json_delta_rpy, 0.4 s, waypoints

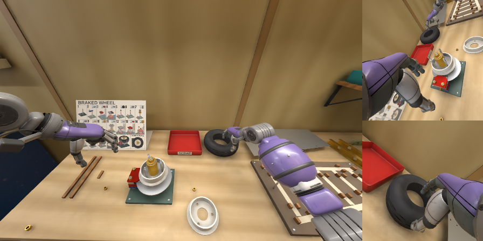R 648 -246 917, 17 3 -98, 97 15 17, 72, tips 15 4 124, 24 90 125, 6 91 125, -10 40 66. L 422 270 1067, 0 0 -100, -70 71 0, 75, tips 15 -2 125, 24 -92 126, 7 -92 126, -10 -40 66. Base. Head 1 33. Camera 159 2 1373, 84 2 -54, 2 -100 0

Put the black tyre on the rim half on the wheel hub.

{"right": {"position": {"x": -0.5, "y": 0.9, "z": -46.0}, "rotation": {"roll": 0.0, "pitch": -0.5, "yaw": -0.4}, "thumb": {"thumb_x": 0.1, "thumb_y": -0.3, "thumb_z": 0.0}, "index": {"index_x": -0.1, "index_y": -0.2, "index_z": 0.1}, "middle": {"middle_x": 0.0, "middle_y": -0.7, "middle_z": 0.0}, "ring": {"ring_x": 0.0, "ring_y": 0.0, "ring_z": 0.4}}, "left": {"position": {"x": 0.0, "y": -0.1, "z": 0.0}, "grip": 0.77, "index": {"index_x": 0.0, "index_y": -0.2, "index_z": 0.0}, "middle": {"middle_x": 0.0, "middle_y": -0.2, "middle_z": 0.0}, "ring": {"ring_x": 0.0, "ring_y": -0.1, "ring_z": -0.6}}, "base": {"forward": 0.1, "left": 0.1, "turn_left": 0.0}, "head": {"pan": 0.1, "tilt": -0.1}}
